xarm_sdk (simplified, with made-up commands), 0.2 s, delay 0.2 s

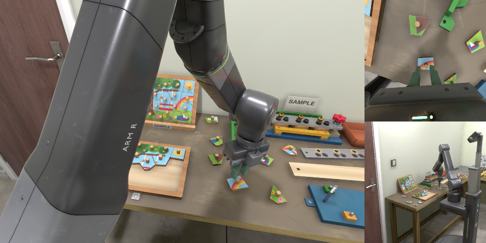R 439 -297 857, 1 1 -100, 50 -87 0, 23. Base. Camera 27 -186 1331, 79 12 -60, 16 -99 2
arm.set_servo_cartesian([438.6, -297.3, 857.1, -179.9, -0.5, 30.0])
arm.set_gripper_position(176)
base.move(0.0, 0.0, 0.0)

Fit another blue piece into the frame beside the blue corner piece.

arm.set_servo_cartesian([438.4, -301.2, 847.1, -180.1, -0.3, 30.1])
base.move(-0.1, -0.2, 0.0)
